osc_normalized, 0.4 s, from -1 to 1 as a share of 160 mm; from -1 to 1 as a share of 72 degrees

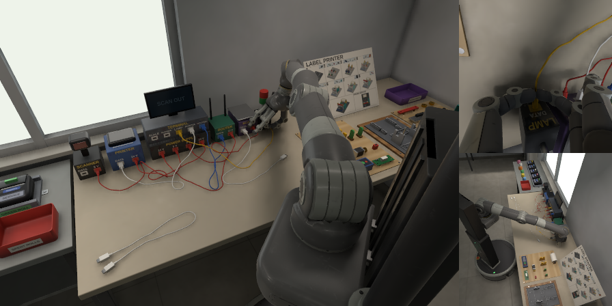R 406 -650 33, 20 24 -95, 59 75 31, 0, tips 0 -12 159, 30 102 174, 0 10 162, -30 96 175. Base. Camera 54 461 816, 36 -69 -63, -90 -44 -2

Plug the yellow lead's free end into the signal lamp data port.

[-0.022, 0.021, -0.059, 0.016, 0.012, 0.002, 1.00, 0.000, 0.000, 0.000, 0.000, 0.000, 0.000, 0.000, 0.000, 0.000, 0.000, 0.000, 0.000, 0.000, 0.000, 0.000]
